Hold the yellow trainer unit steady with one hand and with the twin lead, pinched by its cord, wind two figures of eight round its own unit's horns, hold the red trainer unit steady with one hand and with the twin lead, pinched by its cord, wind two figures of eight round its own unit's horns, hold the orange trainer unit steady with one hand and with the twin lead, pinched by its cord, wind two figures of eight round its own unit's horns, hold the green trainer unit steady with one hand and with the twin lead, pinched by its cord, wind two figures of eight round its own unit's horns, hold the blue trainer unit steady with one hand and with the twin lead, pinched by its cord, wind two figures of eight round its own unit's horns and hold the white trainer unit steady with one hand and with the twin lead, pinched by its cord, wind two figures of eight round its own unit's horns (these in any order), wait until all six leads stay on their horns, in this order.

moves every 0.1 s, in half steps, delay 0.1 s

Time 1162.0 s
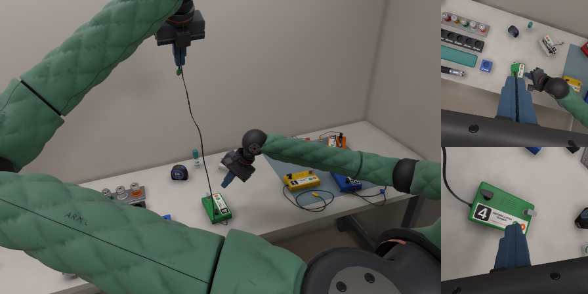C533 R486685466445583502431453555000e637664440 L468561443483588544594501535001e403566333

R510494499473522513500
R510494501473522513500
R510498499471520511500
R512498499471520511500
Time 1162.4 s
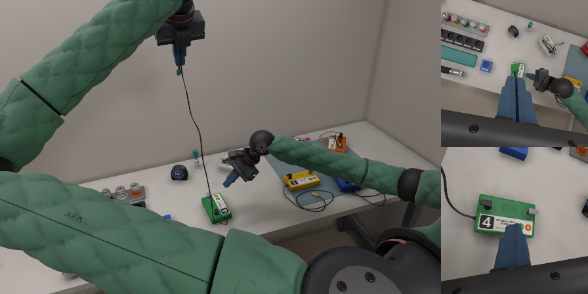C533 R488684466437578496444459572000e641671435 L468561443483588544594501535001e403566333

R510496501471520511500
R510496501469520511500
R510496499467520511500
R512496499467520511500
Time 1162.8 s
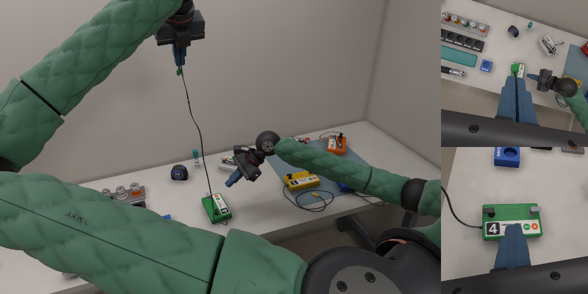C533 R489684467430571489458472587000e643678431 L468561443483588544594501535001e403566333

R512498499467518511500
R512498501467518509500
R512498501469516509500e498520482
R508496501481510506500
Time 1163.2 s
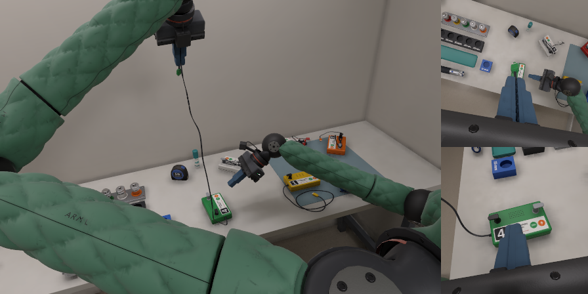C533 R492684467423561482474495596000e644684425 L468561443483588544594501535001e403566333

hold
hold
R502496498500500500500
R498502498 L502496502
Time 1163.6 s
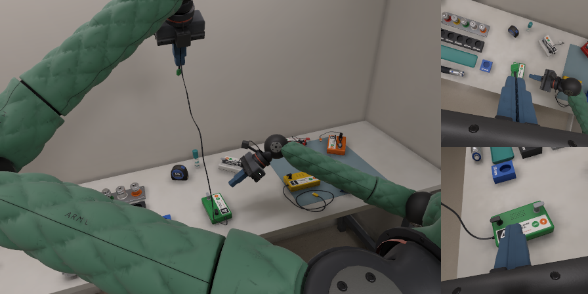C533 R492684467421559481477500597000e645686423 L468561443483588544594501535001e403566333

R474534495500502500500 L495494530
R451568491500506502500 L486492561
R449584491500508502500 L480494576
R460580494 L480492578502500502500
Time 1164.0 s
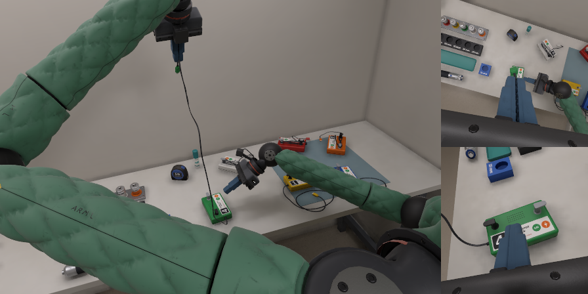C533 R485694466420558483479500598000e641688421 L465560451483588544594501535001e405566337

R480558496 L482490577e521494550
R496538496500502500500 L484488575
R504518496 L484486575
L482490577
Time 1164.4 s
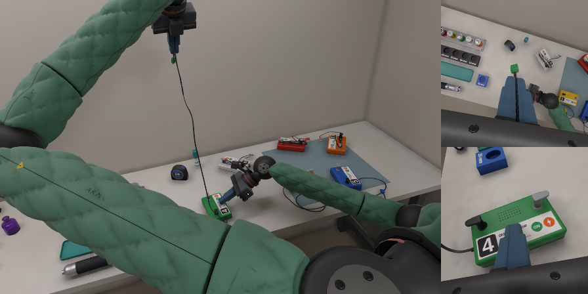C533 R481704466420557485481500598000e636692416 L461559468483588544594501535001e409564346

L478492580
R500514500 L476494580502500502500
L478492580e534490558
L480494578502498502500
